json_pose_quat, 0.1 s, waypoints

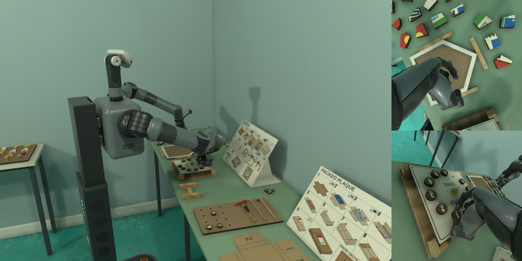R 560 47 41, 0 0 -100, -38 92 0, 10, tips 17 28 107, 26 64 109, 6 44 70, -13 40 61. L 601 355 108, 8 -70 -71, -8 -71 70, 14, tips 17 -25 107, 26 -68 109, 6 -44 74, -13 -40 67. Base. Camera -291 -1381 830, 46 83 -32, 87 -49 -2
{"right": {"position": [0.560, 0.047, 0.041], "rotation": [0.002, -0.195, 0.981, 0.002], "gripper": 0.010, "thumb": [0.017, 0.028, 0.107], "index": [0.026, 0.064, 0.109], "middle": [0.006, 0.044, 0.070], "ring": [-0.013, 0.040, 0.061]}, "left": {"position": [0.601, 0.355, 0.108], "rotation": [0.380, 0.923, -0.024, 0.052], "gripper": 0.014, "thumb": [0.017, -0.025, 0.107], "index": [0.026, -0.068, 0.109], "middle": [0.006, -0.044, 0.074], "ring": [-0.013, -0.040, 0.067]}, "base": [0.000, 0.000, 0.000]}

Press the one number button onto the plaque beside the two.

{"right": {"position": [0.560, 0.048, 0.041], "rotation": [0.002, -0.280, 0.960, 0.002], "gripper": 0.000, "thumb": [0.018, 0.032, 0.106], "index": [0.026, 0.058, 0.107], "middle": [0.006, 0.044, 0.065], "ring": [-0.013, 0.041, 0.058]}, "left": {"position": [0.601, 0.354, 0.108], "rotation": [0.379, 0.923, -0.029, 0.051], "index": [0.026, -0.067, 0.109]}}
